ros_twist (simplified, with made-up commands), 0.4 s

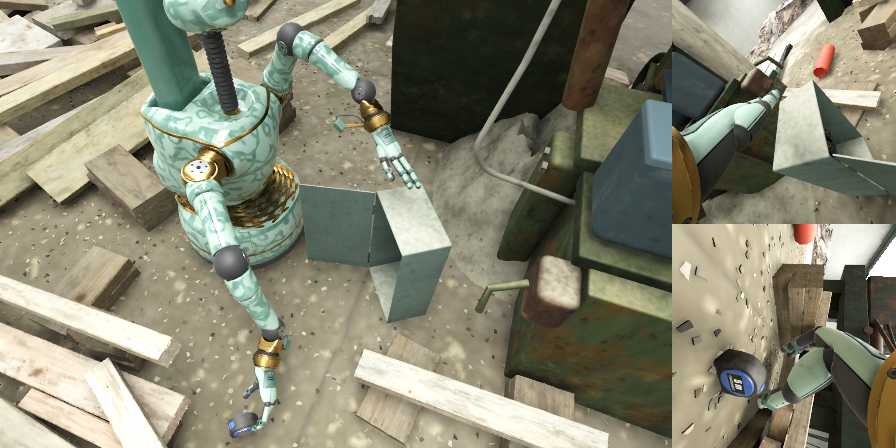R 336 -539 97, -40 -60 -70, 75 -65 13, 67, tips 13 0 105, 17 80 107, 4 80 105. L 469 6 424, 12 -7 -99, -86 49 -14, 25, tips 46 -87 62, 22 -121 81, 4 -129 86. Camera 618 -674 1131, -24 56 -80, 93 38 -1

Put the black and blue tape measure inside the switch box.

right_twist: {linear: {x: -0.004, y: -0.007, z: -0.012}, angular: {x: 0.00, y: 0.00, z: 0.00}}
right_gripper: {position: 0.062}
right_thumb: {thumb_x: 0.000, thumb_y: -0.008, thumb_z: 0.001}
right_index: {index_x: -0.001, index_y: -0.012, index_z: -0.002}
right_middle: {middle_x: 0.000, middle_y: -0.008, middle_z: 0.000}
left_twist: {linear: {x: 0.000, y: 0.000, z: 0.000}, angular: {x: 0.00, y: 0.00, z: 0.00}}
left_gripper: {position: 0.025}
left_thumb: {thumb_x: 0.000, thumb_y: 0.000, thumb_z: 0.000}
left_index: {index_x: 0.000, index_y: 0.000, index_z: 0.000}
left_middle: {middle_x: 0.000, middle_y: 0.000, middle_z: 0.000}
